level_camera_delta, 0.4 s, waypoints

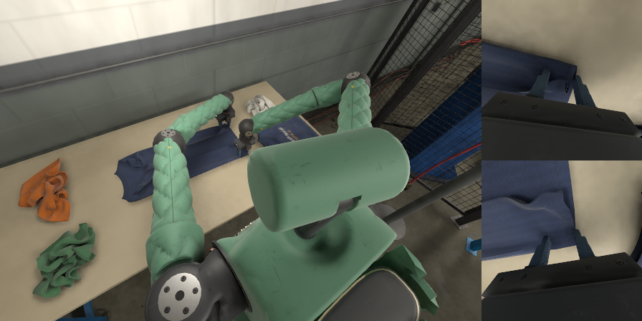R 104 1010 753, 0 100 0, 86 0 51, 45. L -9 1009 950, 0 100 0, 87 0 50, 45. Base. Camera 1828, 7 82 57, 100 -9 0

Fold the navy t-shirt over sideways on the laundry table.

R500503500 L500506500 B500500500
